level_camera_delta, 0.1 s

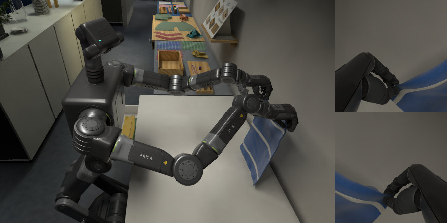R 482 519 618, 54 84 2, 84 -54 3, 0, tips 17 38 125, 22 52 126, 9 52 128, -13 47 122, -27 49 110. L 474 519 812, 54 84 2, -84 54 -3, 0, tips 15 -36 125, 21 -51 126, 7 -49 125, -13 -47 122, -27 -49 109. Base. Camera 1731, 3 61 79, 100 -4 0

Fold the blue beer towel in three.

R483519501500500502500t503536481i497479490m497486493 L483519501500500502500t505463482i497522490m499509495
